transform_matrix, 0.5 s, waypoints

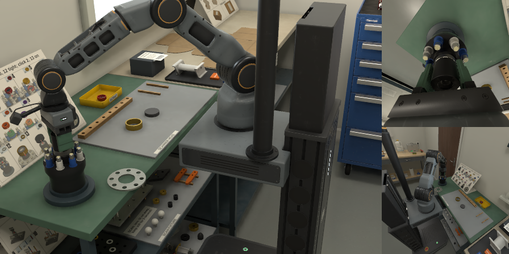R 430 393 986, 0 0 -100, 86 -50 0, 46. Base. Camera -353 1289 1626, 36 -80 -47, -92 -39 -3
matrix: 0.503 0.864 0.002 0.430 0.864 -0.503 0.000 0.393 0.001 0.001 -1.000 0.986; gripper: 0.046
base: 0.000 0.000 0.000

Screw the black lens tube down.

matrix: 0.405 0.914 0.002 0.430 0.915 -0.405 0.000 0.393 0.001 0.001 -1.000 0.986; gripper: 0.056
